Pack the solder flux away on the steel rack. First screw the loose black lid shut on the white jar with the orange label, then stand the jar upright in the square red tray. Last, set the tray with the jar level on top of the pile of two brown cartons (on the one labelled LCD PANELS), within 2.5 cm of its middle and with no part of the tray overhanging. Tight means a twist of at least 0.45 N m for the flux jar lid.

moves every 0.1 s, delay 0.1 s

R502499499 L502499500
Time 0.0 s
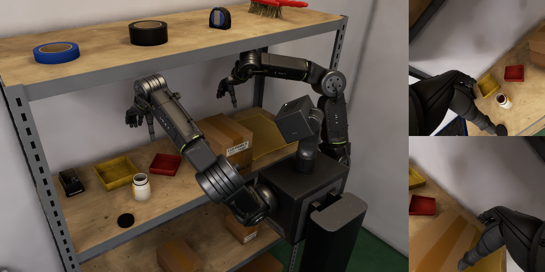C532 R519637538500600500443500582081t513490603i518589604m503590605r489590602l476588586e606612523 L452630473500600500557500418081t513510603i518411604m503410605r489410602l476412586e508625407

R497501494499501503500 L500505497500497500500
R489503485496501507500 L496513494500492500500e497508490
R479506473494503513500 L491524490500485500500e495514484
R470508462491504518500e491501495 L486533486500480500500e494517480
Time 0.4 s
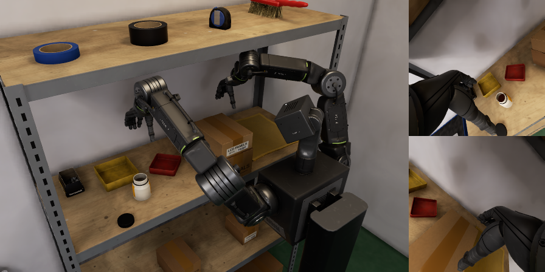C532 R517637536497600498444500583081t513490603i518589604m503590605r489590602l476588586e606612523 L451632472500600500560500420081t513510603i518411604m503410605r489410602l476412586e508626406

R464510455489504521500e488503501 L482539484500476500500e498515481
R461512453488504522500e483506509 L481542483500475501500e499515482
R460512452488504523500e479508512 L481543484500474501500e501513484
R461512453488505524500e475510513 L482544484500474501500e501511487
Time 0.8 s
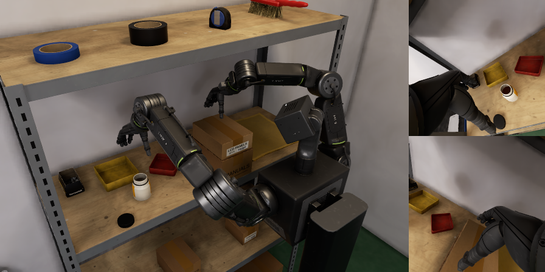C532 R505640523476596489448497585081t513490603i518589604m503590605r489590602l476588586e603613522 L445644467500600500578500438081t513510603i518411604m503410605r489410602l476412586e507630401

R461512452488505524500e471512511 L482544484500474500500e498511489
R460512451487505524500e467514508 L483544484500474500500e497510491
R461514451487504524500e466515505 L484545484500474500500e493511492
R463517453487504524500e466516502 L485545485499474501500e495507496
